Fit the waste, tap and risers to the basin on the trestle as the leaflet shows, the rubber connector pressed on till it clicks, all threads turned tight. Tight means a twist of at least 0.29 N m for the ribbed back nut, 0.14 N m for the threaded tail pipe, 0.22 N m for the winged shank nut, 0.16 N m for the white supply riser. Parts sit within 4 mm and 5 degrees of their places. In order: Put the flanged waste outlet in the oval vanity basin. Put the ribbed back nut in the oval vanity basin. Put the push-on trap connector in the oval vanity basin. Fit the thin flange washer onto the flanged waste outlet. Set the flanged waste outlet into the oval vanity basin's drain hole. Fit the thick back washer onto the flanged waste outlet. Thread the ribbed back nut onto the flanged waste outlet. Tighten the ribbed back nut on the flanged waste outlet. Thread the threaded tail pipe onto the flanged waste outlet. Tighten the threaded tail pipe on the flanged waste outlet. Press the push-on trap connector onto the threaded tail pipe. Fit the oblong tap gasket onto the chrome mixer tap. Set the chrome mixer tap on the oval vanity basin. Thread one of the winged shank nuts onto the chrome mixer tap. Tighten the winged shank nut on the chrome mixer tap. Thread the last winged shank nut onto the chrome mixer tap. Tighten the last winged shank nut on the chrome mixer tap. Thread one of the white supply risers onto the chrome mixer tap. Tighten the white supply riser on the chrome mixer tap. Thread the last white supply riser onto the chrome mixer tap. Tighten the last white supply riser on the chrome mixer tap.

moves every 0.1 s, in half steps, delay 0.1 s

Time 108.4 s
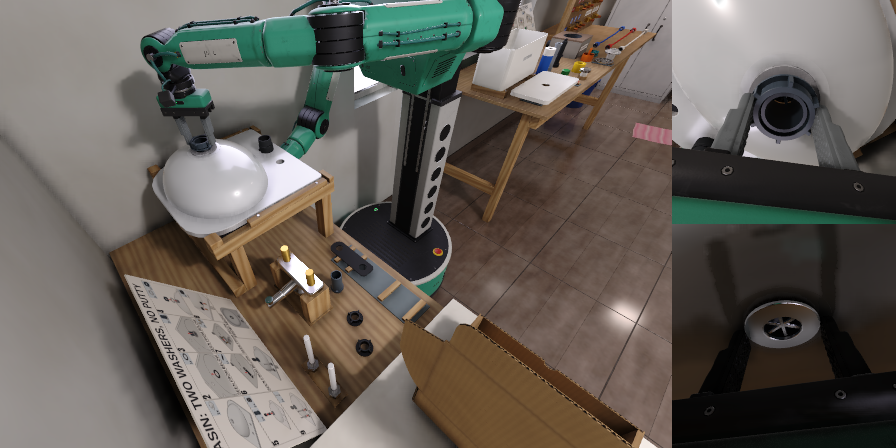C544 R406612429471410469427500568062e473637522 L408602430500600500402500518050e500541411

L504498501500614500500
L504498501500614500500
L504498501500612500500e497508506
L504498501500612500500
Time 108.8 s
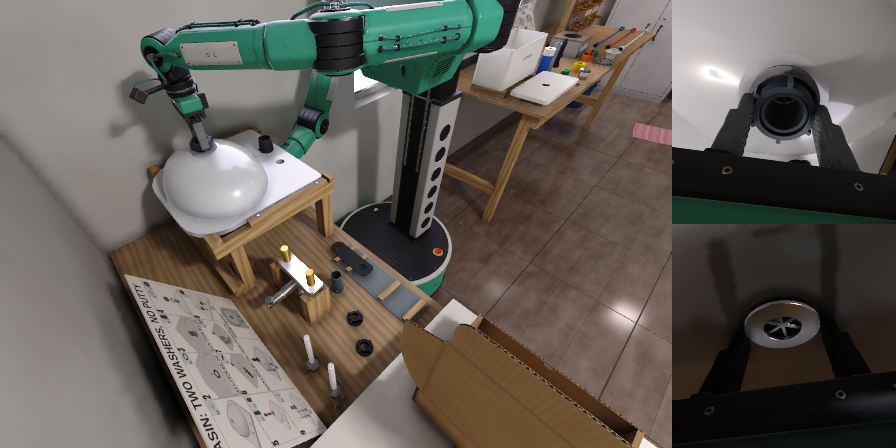C544 R406612429471410469427500568062e473637522 L408603430500600500451500587050e500543411

L504498501500614500500e497508506
L504498501500614500500
L504498501500614500500e496504507
L504498501500612500500
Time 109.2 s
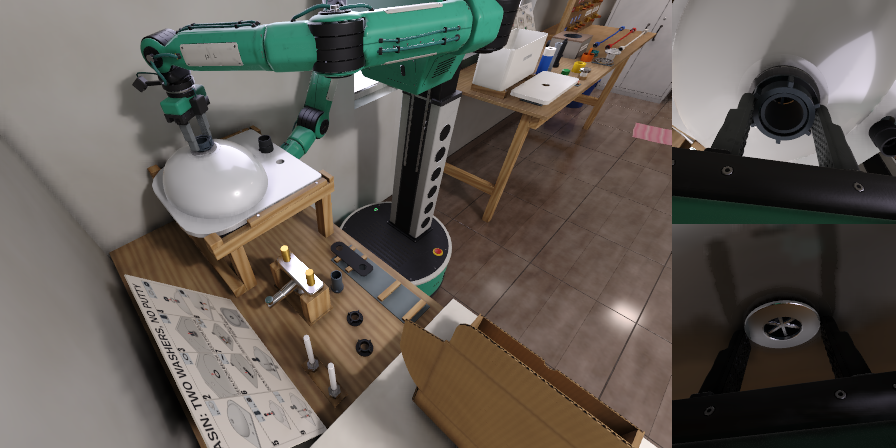C544 R406612429471410469427500568062e473637522 L408603429500600500535500594050e500543411

L504498501500612500500
L504498501500614500500e496506507
L504498501500614500500
L504498501500612500500
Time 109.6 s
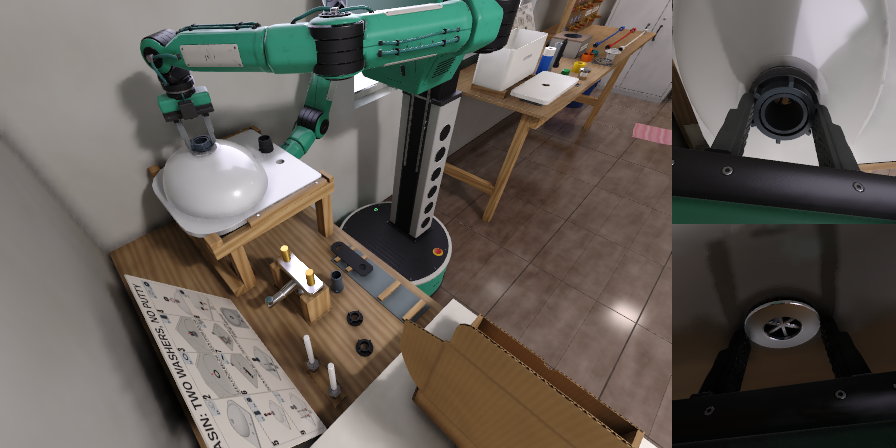C544 R406612429471410469427500568062e473637522 L408603429500600500594500534050e500544411

L506498503500612500500e497504506
L506498503500614500500
L506498503500614500500
L504498501500606500500
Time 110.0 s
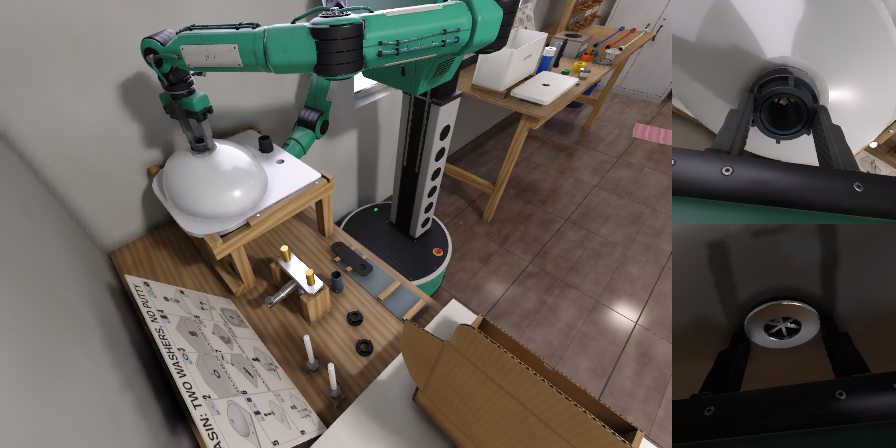C544 R406612429471410469427500568062e473637522 L408603429500600500586500450050e500544411

L504498501500564500500e496504507
L504498501500522500500
hold
hold
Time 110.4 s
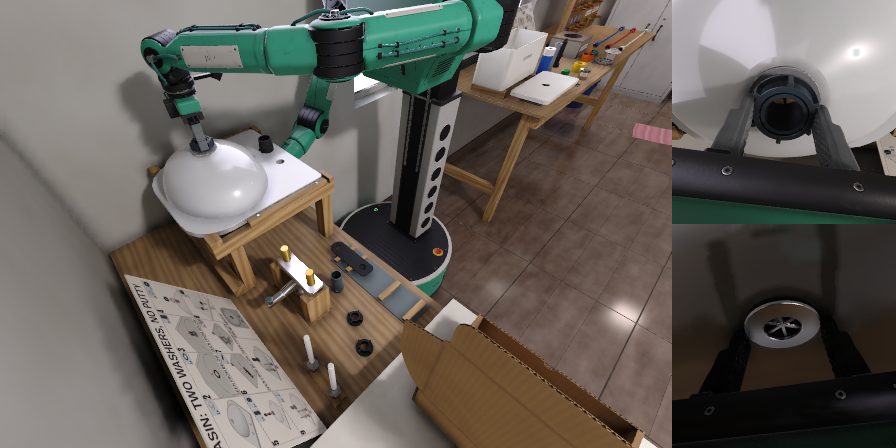C544 R406612429471410469427500568062e473636522 L408603429500600500551500414050e500545411

L506498500500500500518
hold
hold
L504496501
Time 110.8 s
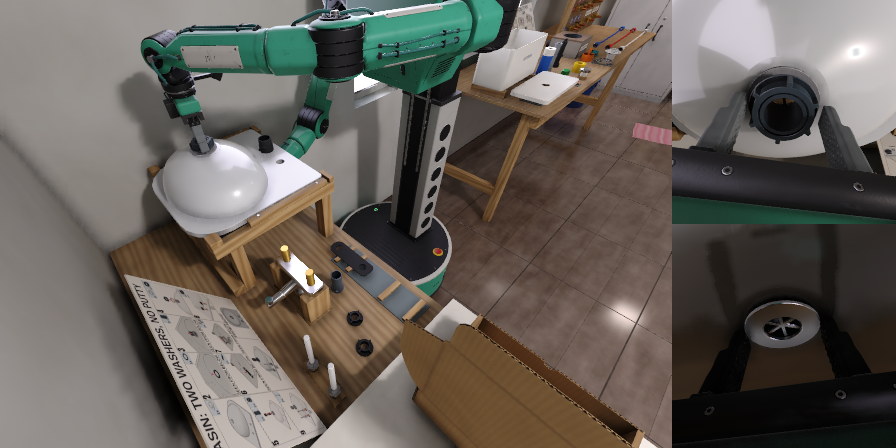C544 R406612429471410469427500568062e473636522 L408603429500600500551500414068e500545411

L504496501500492500500
L503496503500450500500
L503496503500408500500e498502509
L504496501499390501500
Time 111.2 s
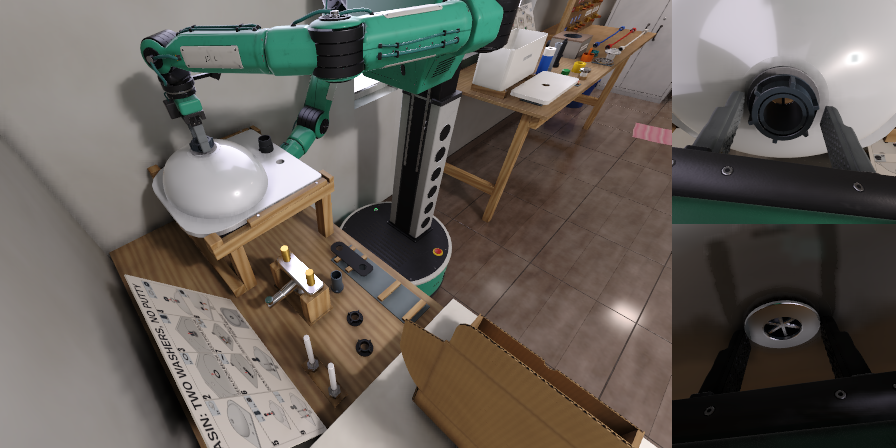C544 R406612429471410469427500568062e473636522 L408603429500600500564500423068e500545411

L504496501499388501500e497500506
L506498503500388500500
L504496501500386500500e499498507
L504498501500386500500
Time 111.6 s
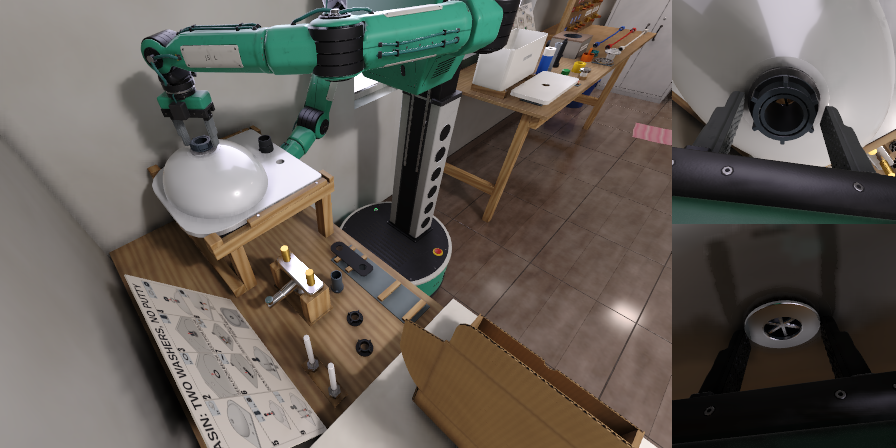C544 R406612429471410469427500568062e473637522 L408603430500600500600500498068e500545411

L504498501500388500500
L504498501500388500500e499498507
L504496501499388501500
L504496501499386501500
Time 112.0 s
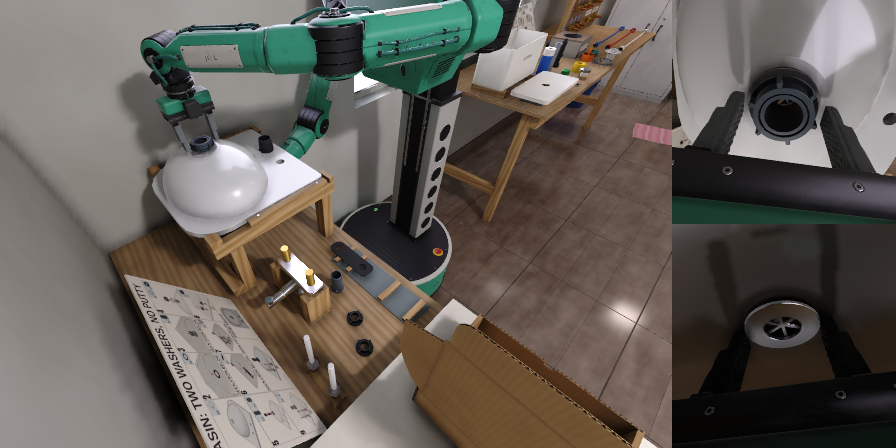C544 R406612429471410469427500568062e473637522 L408603429500600500566500575068e500544411

L504496501501386501500e495500506
L504496501501388501500
L504496501500388500500
L504498501500388500500e499500507
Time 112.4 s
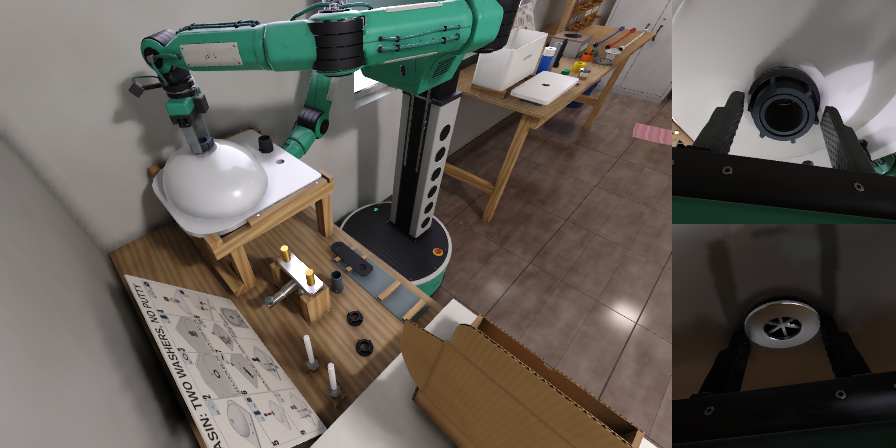C544 R406612429471410469427500568062e473637522 L408603430500600500484500599068e500543411

L504498501500388500500
L504496501500386500500
L504498501500386500500e499500507
L504498501499388501500
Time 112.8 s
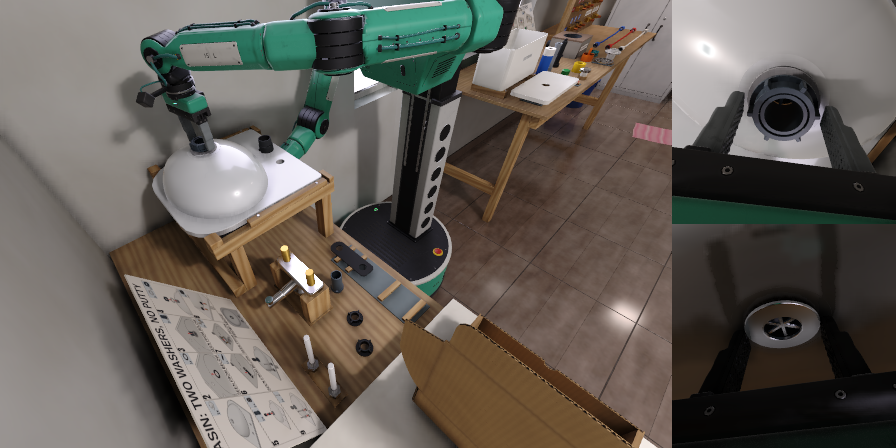C544 R406612429471410469427500568062e473637522 L408603430500600500414500551068e500542411

L506496503499388501500
L506496503501388501500e495496506
L506496500501388501500
L503496500500386500500
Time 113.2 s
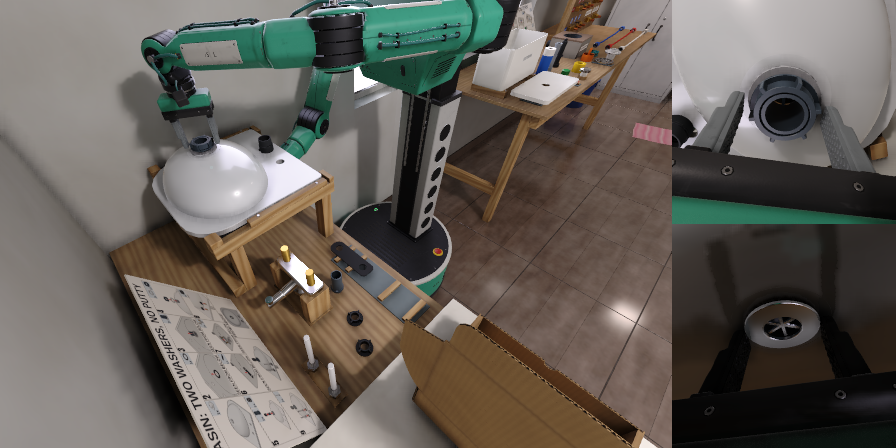C544 R406612429471410469427500568062e473637522 L409603430500600500405500468068e500541411

L504498501500396500500e495500509
L504498501499436501500
L504496501499478501500
hold
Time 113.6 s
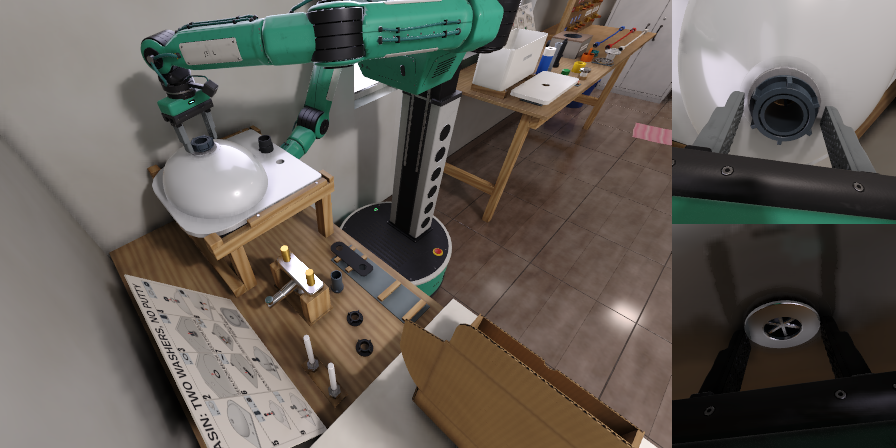C544 R406612429471410469427500568062e473637522 L408603429500600500450500414068e500539412

hold
L504496501500502500476
hold
hold
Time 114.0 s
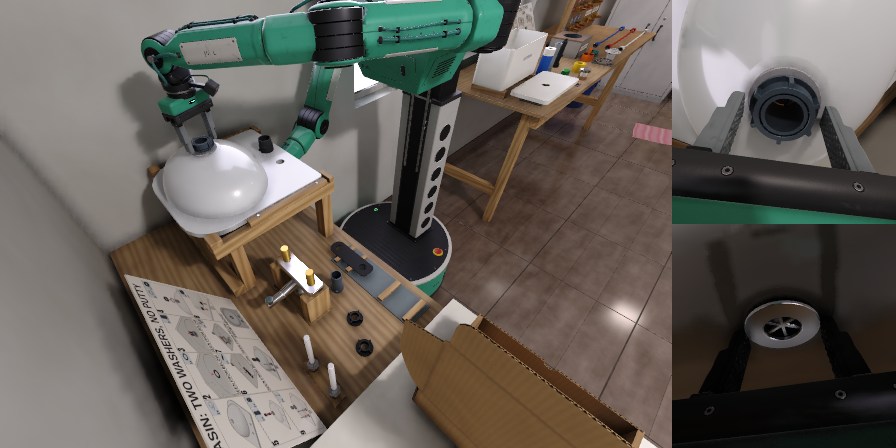C544 R406612429471410469427500568062e473637522 L408603430500600500451500413057e500540412

hold
L504498501500508500500
L504498501500548500500
L504498501500590500500
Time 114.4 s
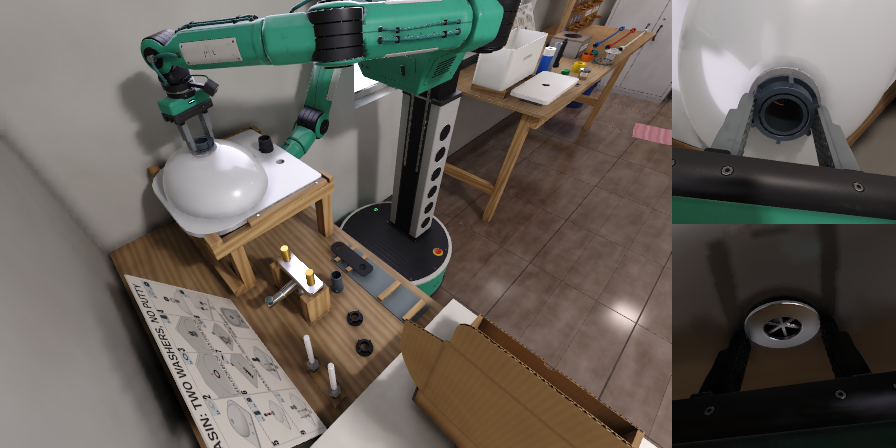C544 R406612429471410469427500568062e473637522 L408603430500600500449500414050e500540412

L504498501500608500500e497506506
L504498501500612500500
L504498501500614500500
L504498501501614501500e499512501
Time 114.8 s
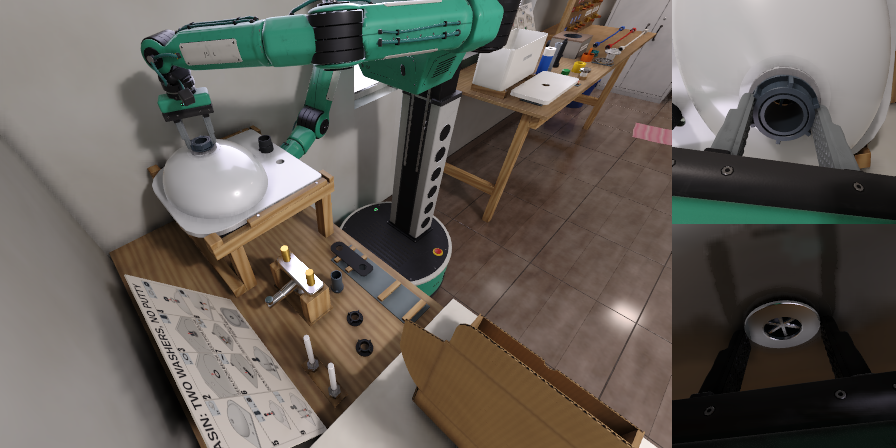C544 R406612429471410469427500568062e473637522 L408603430500600499403500475050e500541412

L504498501501612501500
L504498501500612500500
L504498501500614500500e497508506
L504498501500614500500
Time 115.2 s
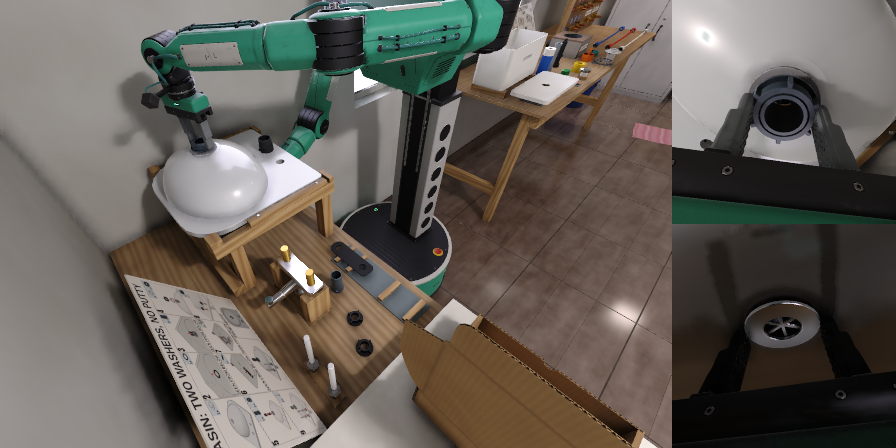C544 R407612429471410469427500568062e473637522 L408603430500600500418500558050e500543411

L504498501500612500500e496504507
L504498501500612500500
L504498501500614500500
L504498501501614501500e497506503
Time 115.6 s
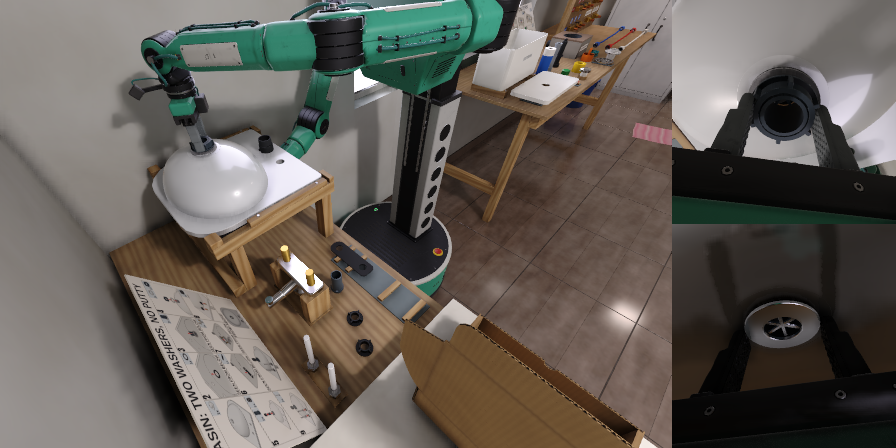C544 R407612429471410469427500568062e473637522 L408604430500600499481501598050e500543411

L504498501501614501500
L504498501500612500500
L504498501500612500500
L504498501500612500500e496502507
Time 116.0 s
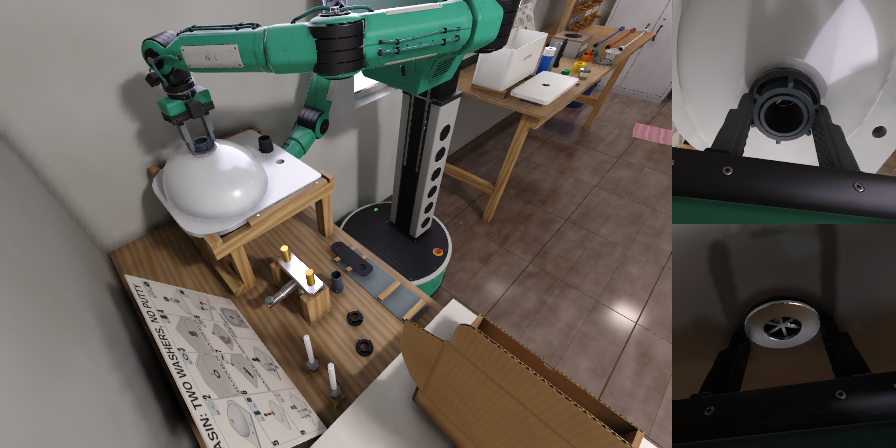C544 R407612429471410469427500568062e473637522 L408604430500600500571500570050e500544411

L504498501500612500500
L504498501500614500500
L504498501500614500500
L504498501500612500500e500504506
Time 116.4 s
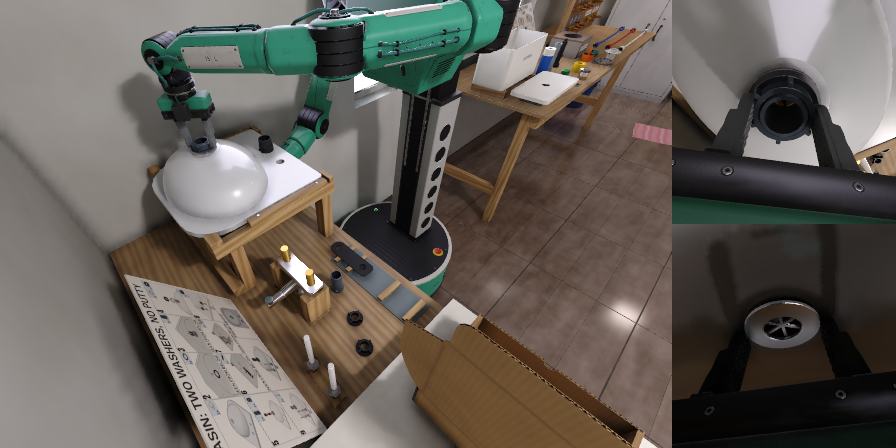C544 R407612429471410469427500568062e473637522 L408604430500600500600500490050e500545411

L504498501500612500500
L504498501500606500500
L504498501500564500500
L504498501499522501500
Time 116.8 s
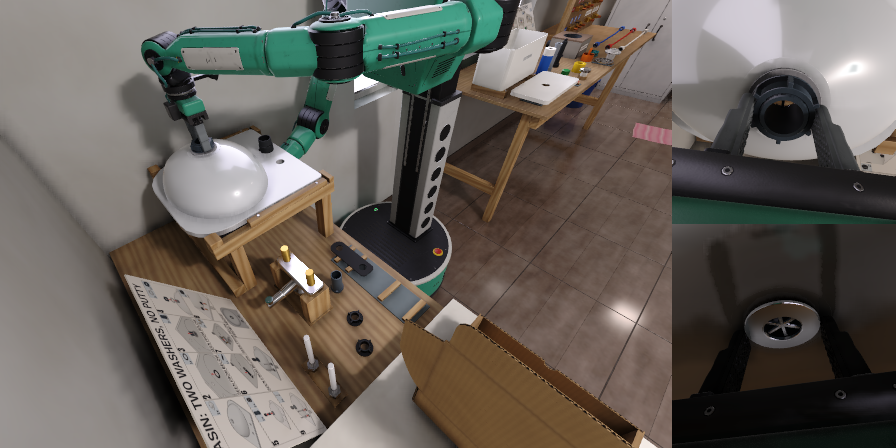C544 R407612429471410469427500568062e473637522 L408604430500600500559500419050e500546411

hold
hold
L504498501500500500518
hold
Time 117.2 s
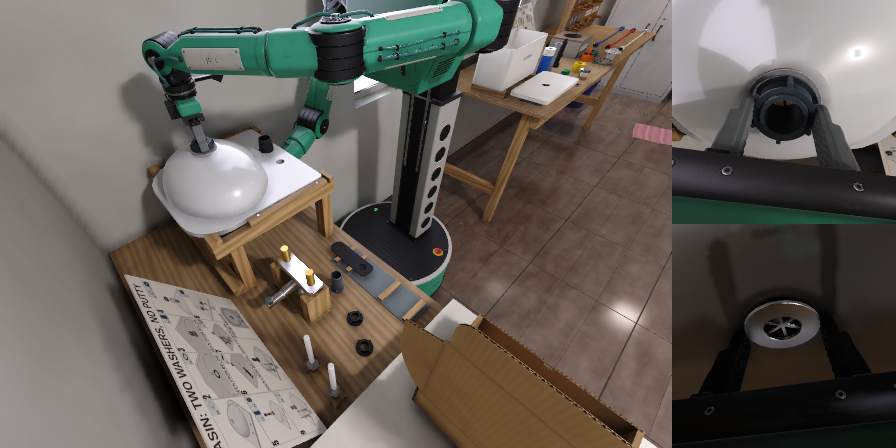C544 R407612429471410469427500568062e473637522 L408604430500600500551500414050e500546411

hold
hold
L504496501500492500500
L504496501500452500500e499494507
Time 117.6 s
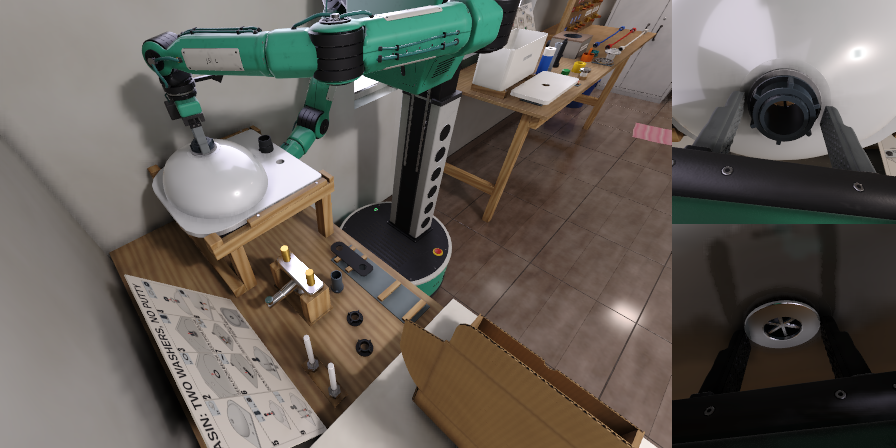C544 R407612429471410469427500568062e473637522 L408604430500600500551500414068e500546411

L504496501500408500500
L504496501500390500500
L504498501500388500500e500502506
L506498500500388500500
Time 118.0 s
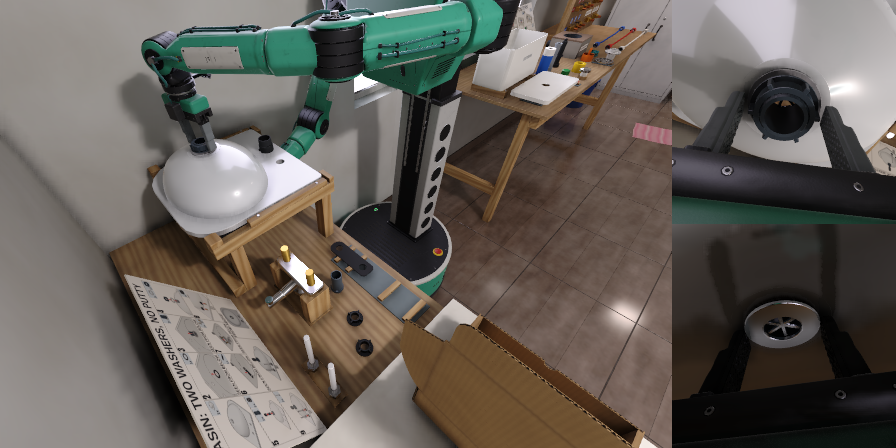C544 R407612429471410469427500568062e473637522 L408604430500600500590500456068e500545411

L506496500500386500500
L504498501500386500500e495496509
L504496501500388500500
L504496501500388500500
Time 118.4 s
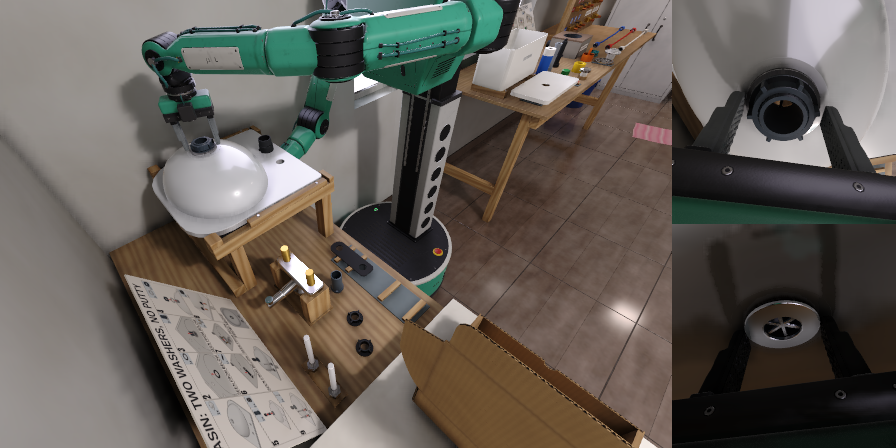C544 R407612429471410469427500568062e473637522 L408604429500600500591500541068e500544411

L504498501500386500500
L504498501500386500500e495496509
L504496501500388500500
L504494501499388501500
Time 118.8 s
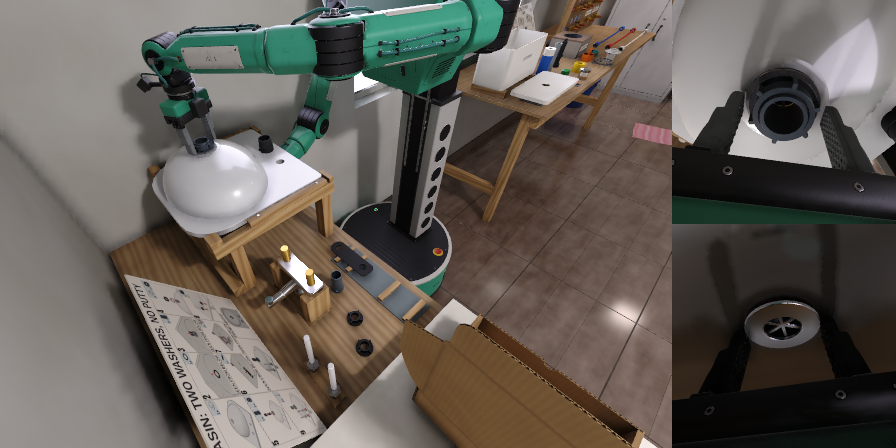C544 R407612429471410469427500568062e473637522 L409604430500600500527500596068e500544411

L504498501500386500500
L504498501500386500500e499500507
L504498501500388500500
L504496501500388500500
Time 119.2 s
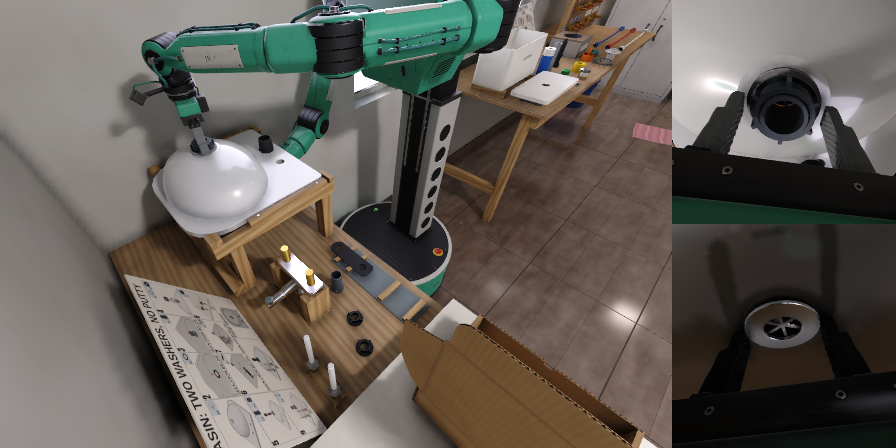C544 R407612429471410469427500568062e473637522 L408604430500600500444500583068e500543411

L504496501500386500500e499498507
L504496501499388501500
L504496501499388501500
L504498501501388501500e499498504
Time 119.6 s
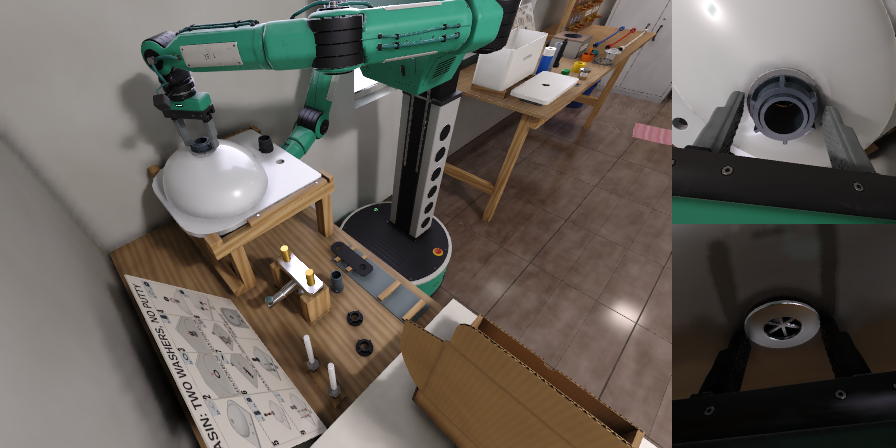C544 R407612429471410469427500568062e473637522 L408604429500600500402500521068e500542411

L504498501501386501500
L504496501500388500500
L504498501500396500500e495498509
L504498501499436501500
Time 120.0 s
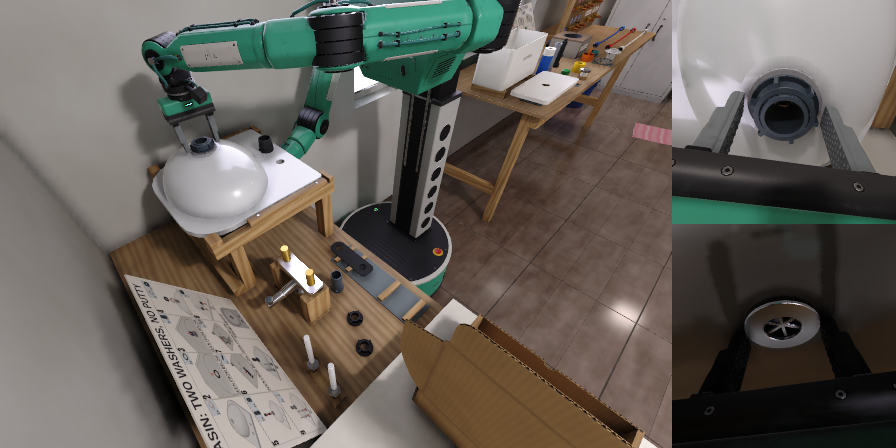C544 R407612429471410469427500568062e473637522 L408604430500600500428500430068e500541411

L504496501499478501500
hold
hold
L504496501500502500476
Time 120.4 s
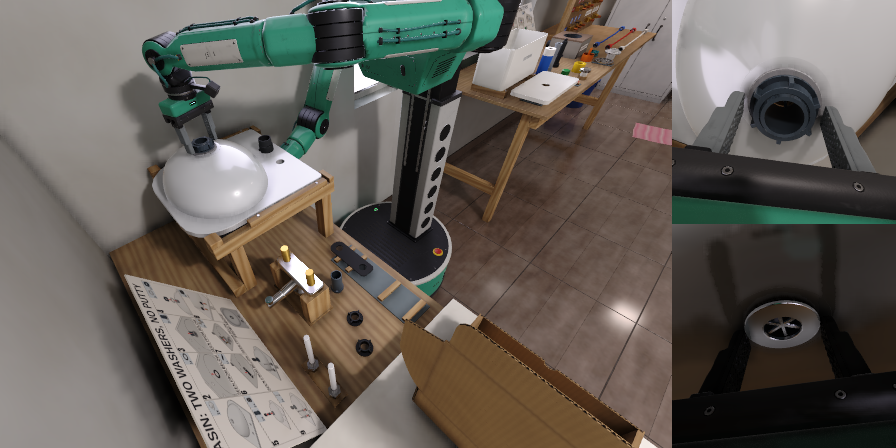C544 R407612429471410469427500568062e473637522 L408604430500600500451500413068e500540412

hold
L504498501500500500500
hold
L504498501500508500500
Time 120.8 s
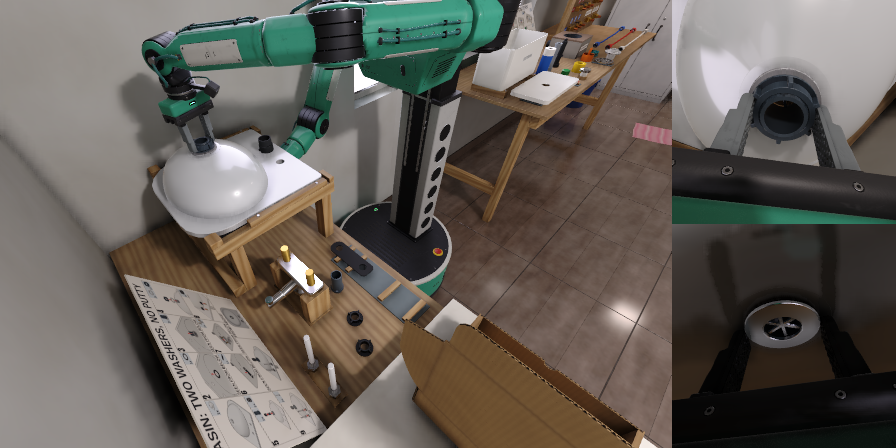C544 R407612429471410469427500568062e473637522 L408604430500600500451500413050e500540412

L504498501500546500500
L504498501500588500500
L504498501500606500500e497508506
L504498501500608500500
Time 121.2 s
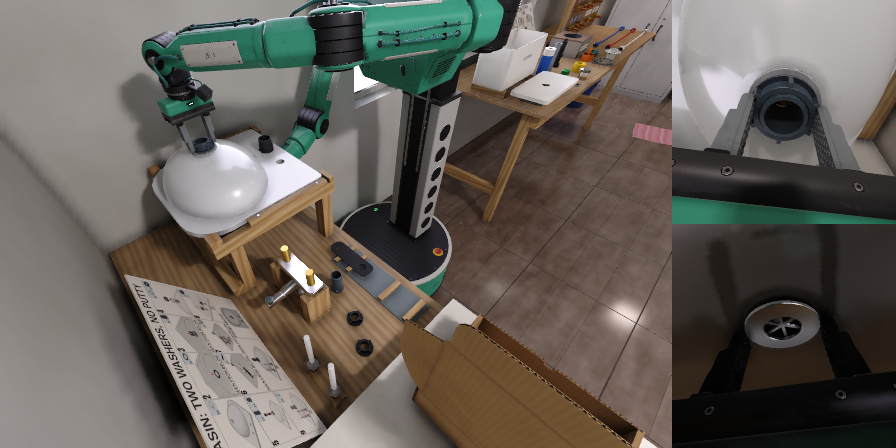C544 R407612429471410469427500568062e473637522 L408604430500600500424500435050e500541411

L504498501500608500500
L504498501500608500500e495512506
L504498501500608500500
L504498501500608500500e497504506
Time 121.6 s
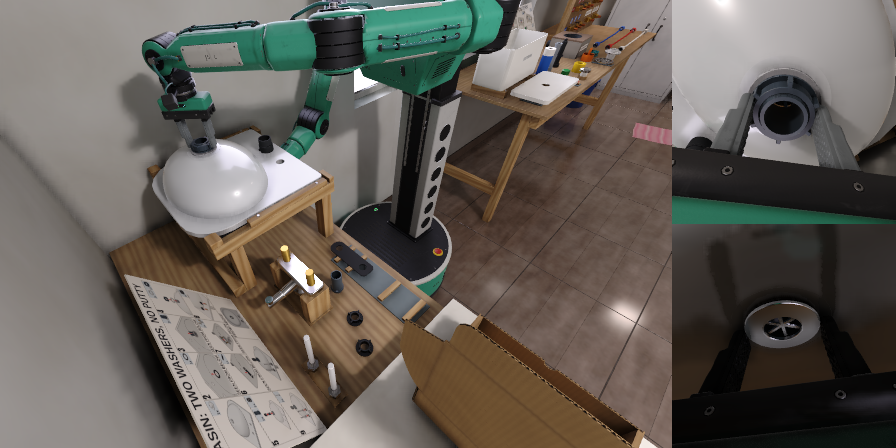C544 R407612429471410469427500568062e473637522 L408604430500600500401500514050e500542411

L504498501500610500500
L504498501500610500500
L504498501500608500500
L504498501501608499500e499506507
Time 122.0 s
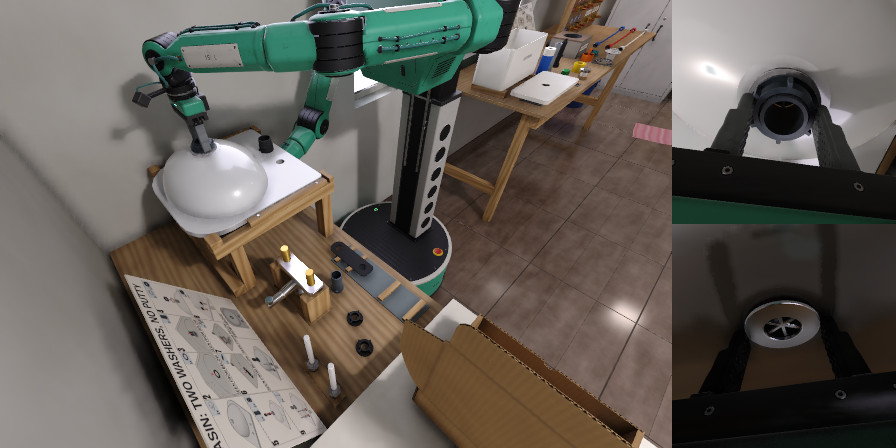C544 R407612429471410469427500568062e473637522 L408604430500600499444501583050e500543411

L504498501501610499500
L506498503500608500500
L506498503500608500500e499508504
L504498501500610500500
